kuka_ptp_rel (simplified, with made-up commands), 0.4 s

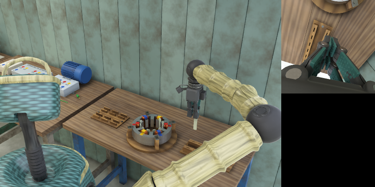R joints 141 55 43 100 -64 -84 -41, 713 -405 192, -1 -1 -100, 96 -28 0, 1. Torso joints 500. Camera -533 -434 1007, 85 19 -50, 21 -98 -1

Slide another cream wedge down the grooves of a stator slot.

PTP_REL {A1 -4.81, A2 -8.74, A3 3.52, A4 -3.30, A5 3.62, A6 2.94, A7 -0.14}
GRIP(0.0)
